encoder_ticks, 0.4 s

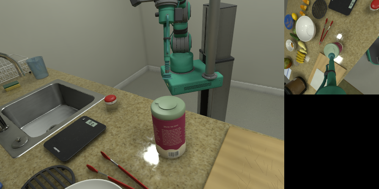R joints -69 18 4 70 -22 79 -127, 300 619 268, 12 33 -94, -10 -93 -34, 40. Torso joints 529. Camera 409 1110 533, -4 -85 -53, -98 13 -13
1267,2248,2094,2849,1795,2951,602,40,529

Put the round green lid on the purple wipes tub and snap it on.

1266,2112,2132,2988,1851,2784,660,40,530
